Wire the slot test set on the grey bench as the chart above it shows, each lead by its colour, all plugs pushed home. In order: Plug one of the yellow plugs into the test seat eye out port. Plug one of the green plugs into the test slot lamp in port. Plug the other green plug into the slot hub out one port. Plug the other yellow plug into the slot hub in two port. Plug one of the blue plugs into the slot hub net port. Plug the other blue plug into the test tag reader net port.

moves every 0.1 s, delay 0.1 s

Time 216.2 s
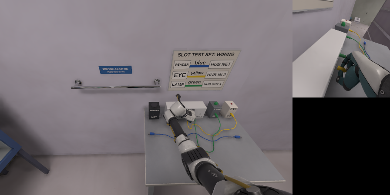C538 R573664400501593537600500498002t518534606i518557608m506546563r490544555l478542550e548619301

Rt501510495i502490494l501500501
Rt502512494i503488493
Rt502514493i503487492
Rt502516491i503485490
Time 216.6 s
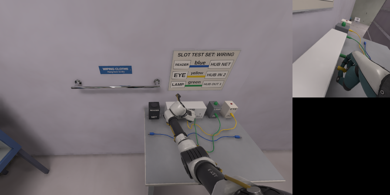C538 R573664401501593537600500498002t518534606i518557607m506546563r490544555l478542551e547618302

R499497502t502519489i504483488
R499497505i504482488
R499496507t503519489
R498496508
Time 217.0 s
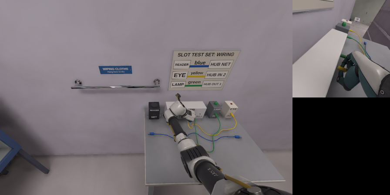C538 R573664402501593537600500498001t517535605i519557607m506546563r490544555l478542551e547618303

R498497509
R498497511
R497497511
hold
